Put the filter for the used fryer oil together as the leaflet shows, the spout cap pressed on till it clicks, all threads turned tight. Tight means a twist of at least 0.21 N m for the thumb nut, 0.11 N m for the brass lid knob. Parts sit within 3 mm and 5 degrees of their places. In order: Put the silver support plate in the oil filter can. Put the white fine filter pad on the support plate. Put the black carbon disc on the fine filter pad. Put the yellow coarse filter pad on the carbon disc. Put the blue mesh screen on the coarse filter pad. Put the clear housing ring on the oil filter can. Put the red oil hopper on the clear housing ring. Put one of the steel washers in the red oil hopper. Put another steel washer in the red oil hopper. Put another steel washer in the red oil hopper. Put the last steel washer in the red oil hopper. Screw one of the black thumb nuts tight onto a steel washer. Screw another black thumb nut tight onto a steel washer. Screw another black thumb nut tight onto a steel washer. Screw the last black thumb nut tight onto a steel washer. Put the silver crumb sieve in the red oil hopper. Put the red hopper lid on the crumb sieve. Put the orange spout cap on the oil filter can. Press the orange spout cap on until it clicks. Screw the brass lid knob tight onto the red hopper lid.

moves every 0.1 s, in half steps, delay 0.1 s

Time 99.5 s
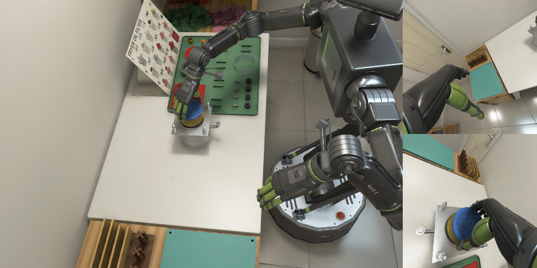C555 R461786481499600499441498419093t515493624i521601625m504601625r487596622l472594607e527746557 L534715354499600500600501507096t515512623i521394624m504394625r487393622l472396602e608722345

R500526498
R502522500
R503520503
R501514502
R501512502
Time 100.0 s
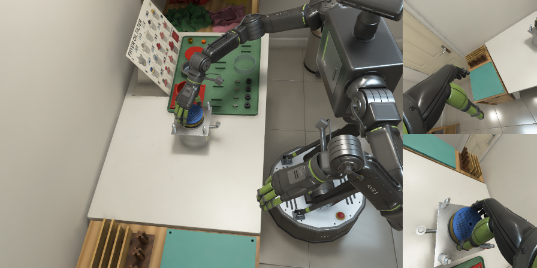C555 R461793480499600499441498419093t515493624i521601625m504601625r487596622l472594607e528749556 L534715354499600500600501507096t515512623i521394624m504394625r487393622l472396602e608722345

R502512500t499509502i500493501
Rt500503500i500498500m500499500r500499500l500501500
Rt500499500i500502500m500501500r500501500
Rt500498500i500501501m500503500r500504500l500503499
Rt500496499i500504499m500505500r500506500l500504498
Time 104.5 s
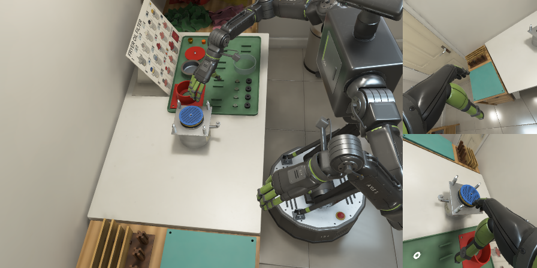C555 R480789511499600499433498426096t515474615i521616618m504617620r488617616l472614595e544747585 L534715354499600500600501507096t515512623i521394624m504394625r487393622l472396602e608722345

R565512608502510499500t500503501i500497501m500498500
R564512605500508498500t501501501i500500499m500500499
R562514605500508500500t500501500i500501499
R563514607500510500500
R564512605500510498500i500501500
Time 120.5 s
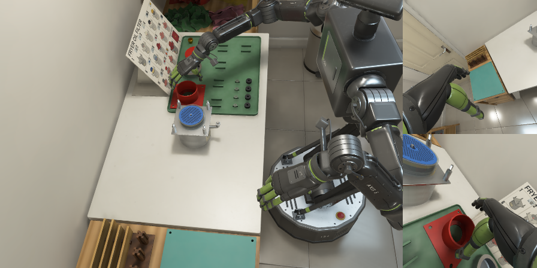C555 R452805535486599494410485459096t515479618i521614619m504616620r487616616l472612597e547752584 L534715354499600500600501507096t515512623i521394624m504394625r487393622l472396602e608722345

hold
hold
hold
hold
R501510502
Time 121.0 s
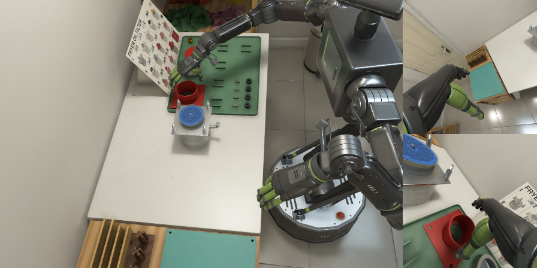C555 R452805534486599494410485459096t515479618i521614619m504616620r487616616l472612597e547752584 L534715354499600500600501507096t515512623i521394624m504394625r487393622l472396602e608722345

R501522502
R501532504
R501536506
R501534504
R501530502e498508491
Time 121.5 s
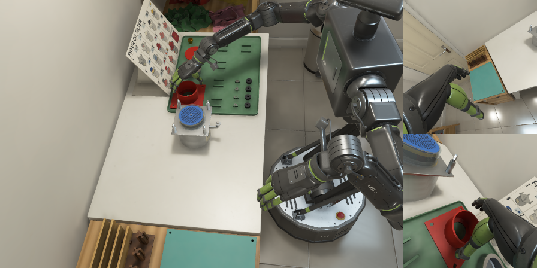C555 R452813535487599494410485459096t515479618i521614619m504616620r487616616l472612597e547755583 L534715354499600500600501507096t515512623i521394624m504394625r487393622l472396602e608722345

R502526500e497504493
R502518500
R501510502
R501502502
hold
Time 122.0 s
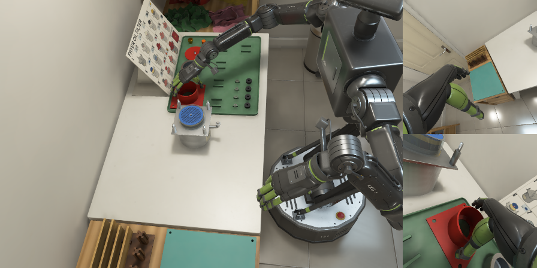C555 R452818535487599494410485459096t515479618i521614619m504616620r487616616l472612597e547757581 L534715354499600500600501507096t515512623i521394624m504394625r487393622l472396602e608722345

Rt500504503i500498502m500495503r500495503l500496503
hold
Ri500497502m500495503r500495503l500494504
Rt500504503i500495503m500495503r500495503l500493505
Rt500504502i500495503m500495502r500495502
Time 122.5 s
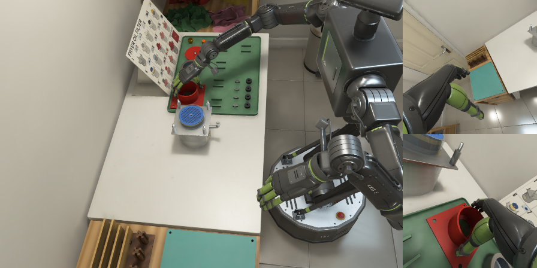C555 R452818535486599494410485459096t515483621i521612621m504610623r487611619l472607600e547757581 L534715354499600500600501507096t515512623i521394624m504394625r487393622l472396602e608722345

Rt500505502i500495503m500495502r500495502l500497502
Rt500507503i500494503m500495501r500495501l500499501
Ri500499500m500496500r500494500l500499501
Rt500499500m500500499l500497502
Rt500510502i499494502m500498500
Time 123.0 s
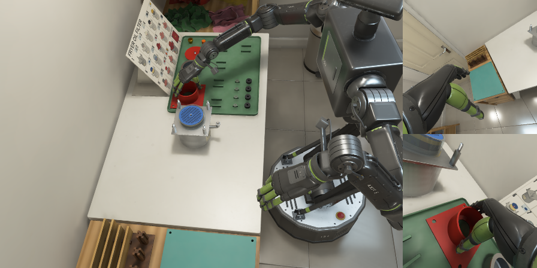C555 R452818535486599494410485459096t515488623i521608623m504605625r487602622l472602604e547757581 L534715354499600500600501507096t515512623i521394624m504394625r487393622l472396602e608722345

Rt500521504i499487504m500494501r500497501
Rt500532505i499483505m500491502r500496501
Rm500490502r501495501
Rt499527503i499479505m501486501r501494501l500499500
Ri499478505
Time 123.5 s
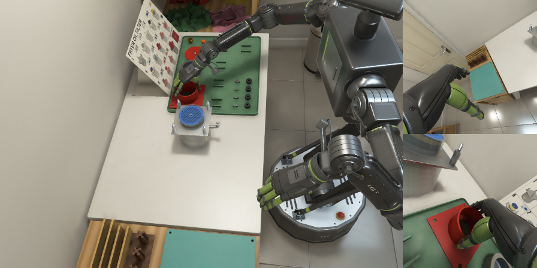C555 R452818535486599494410485459096t516495625i521608623m503605626r487602621l472599605e547757581 L534715354499600500600501507096t515512623i521394624m504394625r487393622l472396602e608722345

hold
hold
hold
hold
R501502502
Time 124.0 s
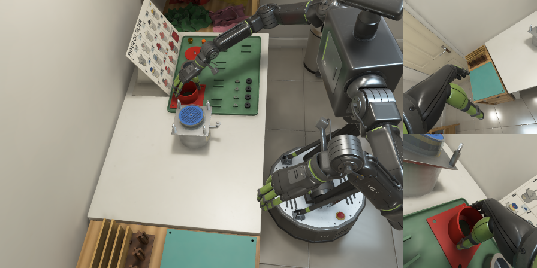C555 R452818535486599494410484459096t516494625i522606624m504604625r487601622l473595607e547757581 L534715354499600500600501507096t515512623i521394624m504394625r487393622l472396602e608722345

hold
hold
R504500501
R504498501t498526503i499481505r501494501
R501494502
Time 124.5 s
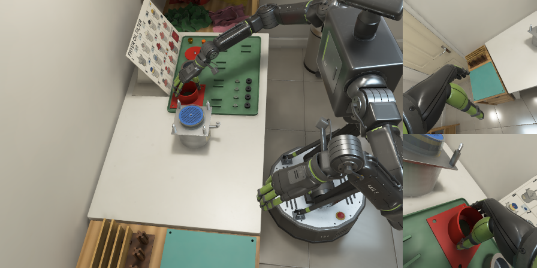C555 R452818535486599494410484459096t516494625i522606624m504604625r487601622l473595607e547757581 L534715354499600500600501507096t515512623i521394624m504394625r487393622l472396602e608722345

R501490502
R501486502
R501486502
R500486502
R500488500
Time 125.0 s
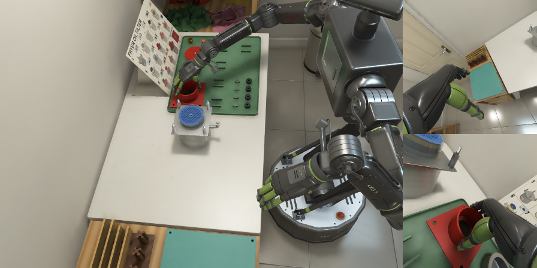C555 R452816535486599494410485459096t515493624i522606624m504604626r487601622l473595607e547756582 L534715354499600500600501507096t515512623i521394624m504394625r487393622l472396602e608722345

hold
R502494500
hold
hold
hold
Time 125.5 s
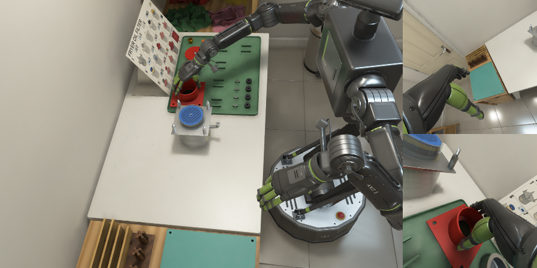C555 R452815535487599494410485459096t514493624i522606624m504604626r487601622l473595607e547756582 L534715354499600500600501507096t515512623i521394624m504394625r487393622l472396602e608722345

hold
hold
R502496500
Rt500526503i497482504r502495501
hold
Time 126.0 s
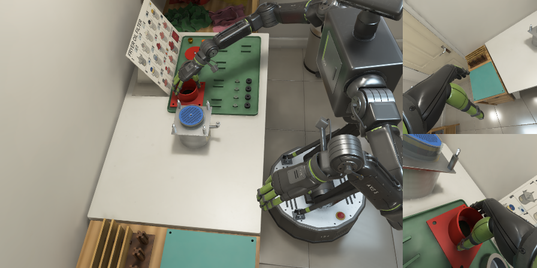C555 R452815535487599494410485459096t514493624i522606624m504604626r487601622l473595607e547756582 L534715354499600500600501507096t515512623i521394624m504394625r487393622l472396602e608722345

R501496502
hold
R501494502
R502480500
R502462500
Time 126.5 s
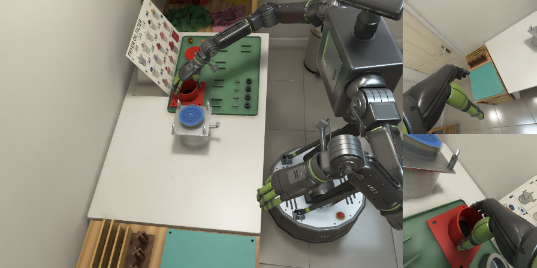C555 R452815535487599494410485459096t515493624i521605624m504603626r488600622l473595607e547755582 L534715354499600500600501507096t515512623i521394624m504394625r487393622l472396602e608722345

R500440500
R501422496t501526503
R502402490
R503390480
R502384464500502500500
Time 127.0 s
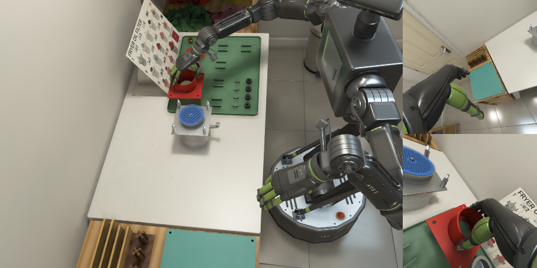C555 R452795533486599494410485459096t515493624i521605624m504603626r488600622l473595607e547750586 L534715354499600500600501507096t515512623i521394624m504394625r487393622l472396602e608722345

R504390446e468464486
R506408421e460470470
R507434401e454484452
R506462384e451496437
R505482380
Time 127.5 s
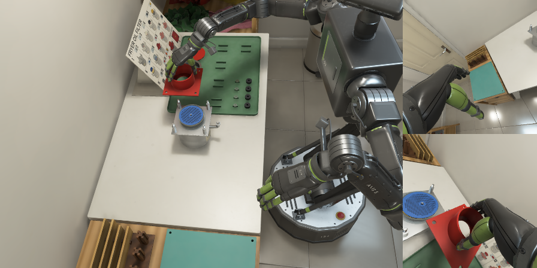C555 R453771513486599494409485460096t516493624i521605625m504603626r488600622l473596607e538742580 L534715354499600500600501507096t515512623i521394624m504394625r487393622l472396602e608722345

R506492386
R507496399
R507504428
R504510456
R505512481
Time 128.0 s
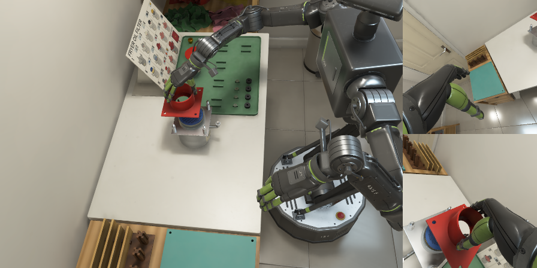C555 R454771486486599494409485460096t516493624i521605624m504603626r488600622l472596607e528743561 L534715354499600500600501507096t515512623i521394624m504394625r487393622l472396602e608722345

R503506497
R501502502t498526503
R501500502
hold
hold
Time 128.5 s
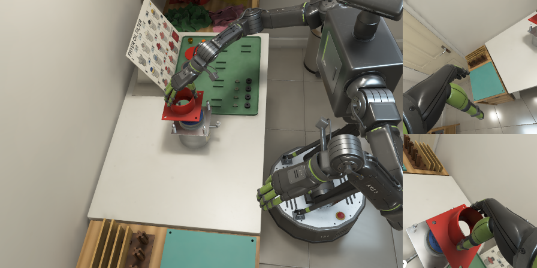C555 R454773484486599494409485460096t515493624i521605624m504603626r488600622l472596606e527744559 L534715354499600500600501507096t515512623i521394624m504394625r487393622l472396602e608722345

hold
hold
hold
hold
R503496505
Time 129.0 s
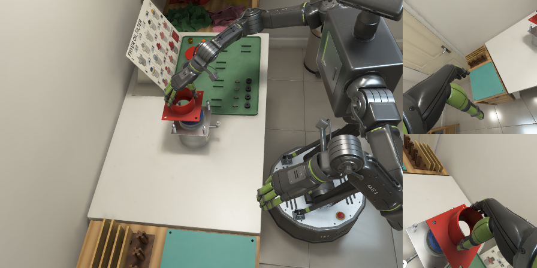C555 R454773484486599494410485460096t515493624i521605624m504603626r488600622l472596606e527745559 L534715354499600500600501507096t515512623i521394624m504394625r487393622l472396602e608722345

hold
hold
hold
hold
hold
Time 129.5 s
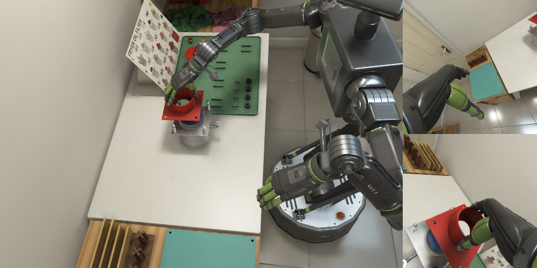C555 R454773485486599494409485460096t515493624i521605624m504603626r488600622l472597606e527745559 L534715354499600500600501507096t515512623i521394624m504394625r487393622l472396602e608722345

hold
hold
hold
R514500491498500500500
R529502482496502501500
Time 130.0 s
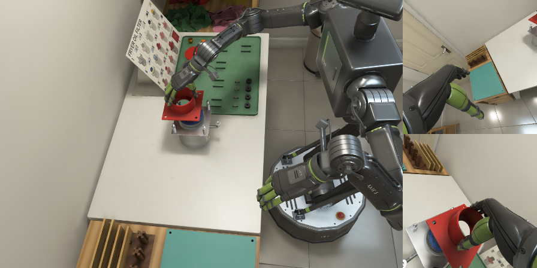C555 R455773484486599494409485460096t515493624i521605624m504603626r488600622l472597606e527745559 L534715354499600500600501507096t515512623i521394624m504394625r487393622l472396602e608722345

R534502477
R531504481498500501500
R522506487498500501500
R511512496e502504500
R504512501
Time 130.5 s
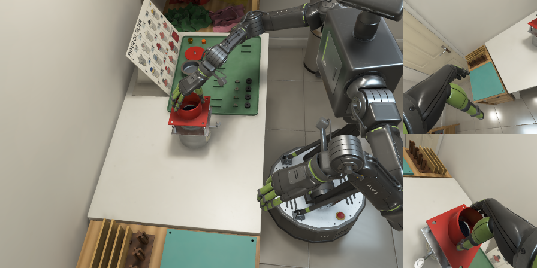C555 R461775479485599492409483462096t515493624i521605625m504603626r488600622l472597606e528748559 L534715354499600500600501507096t515512623i521394624m504394625r487393622l472396602e608722345

R501510502
R503510503
R504510501
hold
Rt499525503i498484504m501488501r501496501
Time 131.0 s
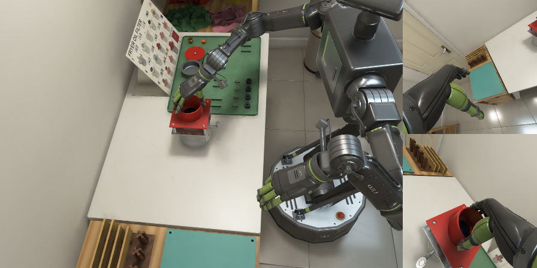C555 R462779479485599492409483462096t515493624i521605625m504603626r488600622l472597606e529749559 L534715354499600500600501507096t515512623i521394624m504394625r487393622l472396602e608722345

hold
hold
R501502502
R501508502
R501510502
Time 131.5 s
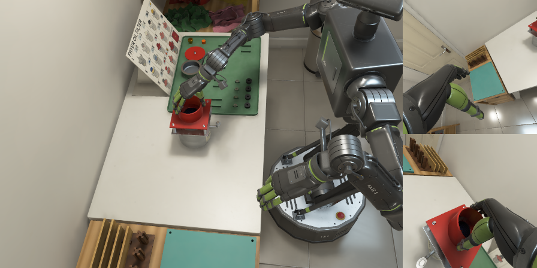C555 R462780479485599492409483462096t515492624i521605624m504603626r487600623l472597606e529749559 L534715354499600500600501507096t515512623i521394624m504394625r487393622l472396602e608722345

R501510502t500519503i498488503m501492500r501498500
Rt500506501i499496501m500497500r500499500l500501500
Rt500499500i500501500m500501500r500501500
Rt500498500i500504499m500504499r500502500l500503499
Rt500497499i500508496m500506498r500505499l500504498
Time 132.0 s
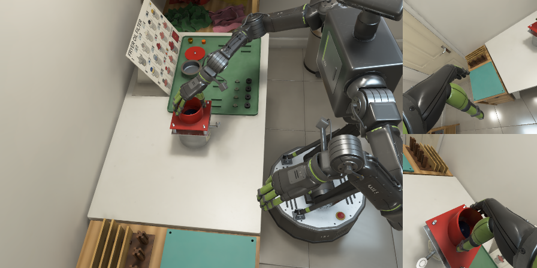C555 R462781479485598491409483462096t515488623i521606624m504603626r487600623l472597606e530751559 L534715354499600500600501507096t515512623i521394624m504394625r487393622l472396602e608722345

Rt500491496i500509495m500508496r500509497l500512493
Rt500490495i500505497m500507497r500510496
Rt500494496i500500499m500503498
Rt500500499i500498501
Rt501502501i500498501
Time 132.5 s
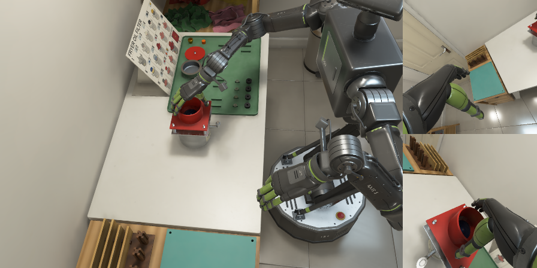C555 R461782479485599492409483461096t515479619i521613620m504612622r487612619l472609599e530751559 L534715354499600500600501507096t515512623i521394624m504394625r487393622l472396602e608722345

Rt498502501
Rt501501500m500501500
Rt500501500
hold
hold
